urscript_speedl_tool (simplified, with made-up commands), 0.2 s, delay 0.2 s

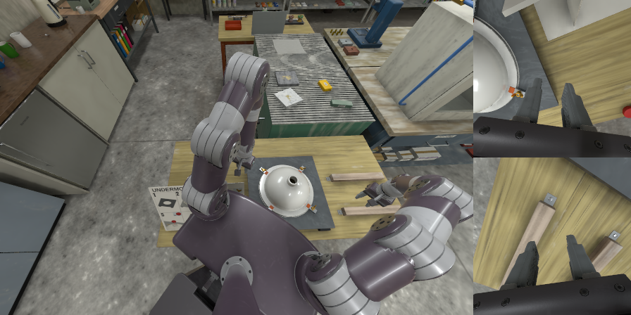R 632 789 204, 0 100 0, -66 0 75, 43. L 31 720 345, 1 100 -1, -88 1 48, 31. Base. Head 34 60. Camera 943, 0 87 49, 100 0 0

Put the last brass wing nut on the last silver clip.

right: speedl(in_tool([0.000, 0.003, -0.001, 0.00, 0.00, 0.00]), a=5)
right: rq_move(139)
left: speedl(in_tool([-0.054, 0.146, 0.026, 0.01, 0.03, -0.08]), a=5)
left: rq_move(170)
set_base([0.000, 0.000, 0.00])
set_head([0.00, 0.00])
